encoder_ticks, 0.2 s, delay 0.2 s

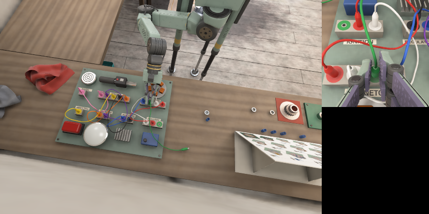R joints 110 79 -72 134 -105 69 25, 636 -254 63, 71 -3 -70, -4 -100 1, 11. Torso joints 566. Base. Camera 932 -192 772, -35 -1 -94, -12 99 4
3296,2943,1230,3572,851,2837,2335,11,566,0,0,2048

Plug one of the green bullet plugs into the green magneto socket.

3297,2941,1227,3573,845,2834,2335,26,566,0,0,2048
